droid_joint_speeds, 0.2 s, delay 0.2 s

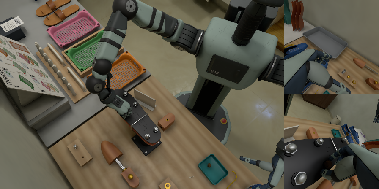R joints 154 45 2 97 12 -61 -117, 440 -322 183, 0 -1 -100, 1 100 -1, 16, tips 13 19 104, 13 60 105, 6 36 61, -8 34 55. L joints 145 50 65 111 57 -9 36, 529 155 356, 24 -75 -61, -78 -52 33, 81, tips 13 10 103, 18 -89 104, 3 -89 105, -11 -90 102. Torso joints 674. Base. Camera 775 -75 1093, -43 -21 -88, -43 90 0

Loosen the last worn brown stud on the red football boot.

[0.43, 0.77, 0.49, 0.48, 1.20, 1.15, 0.79, 0.80, 0.000, 0.000, 0.000, 0.000, 0.000, 0.000, 0.000, -0.001, 0.005, 0.000, 0.000, 0.000, -0.01, -0.02, 0.00, -0.02, 0.00, -0.01, 0.00, 0.00, 0.000, 0.000, 0.000, 0.000, 0.000, 0.000, 0.000, 0.000, 0.000, 0.000, 0.000, 0.000, -0.002, 0.000, 0.000, 0.00]
